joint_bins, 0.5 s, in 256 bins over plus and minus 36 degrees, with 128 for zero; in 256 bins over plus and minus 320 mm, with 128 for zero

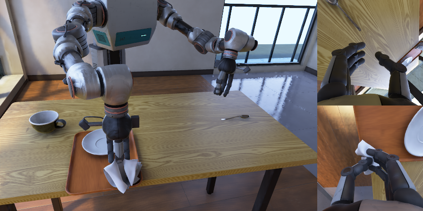R joints 80 43 -75 26 -101 85 17, 690 -567 843, 3 -2 -100, -82 58 -3, 0, tips 0 -3 142, 23 0 144, 0 13 148, -23 1 143. L joints 64 5 -40 54 -122 91 -48, 691 -10 879, 7 -40 -91, 16 -90 40, 23, tips 0 21 145, 23 -20 147, 0 -20 146, -23 -20 146. Torso joints 624. Base. Camera 1101 -874 1286, -58 66 -47, 74 68 4

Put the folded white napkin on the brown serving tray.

111 157 128 197 133 125 167 0 128 128 128 128 128 128 128 128 128 128 128 128 128 128 128 128 128 128 128 48 128 128 128 128 128 128 128 128 128 128 128 128 128 128 128 128
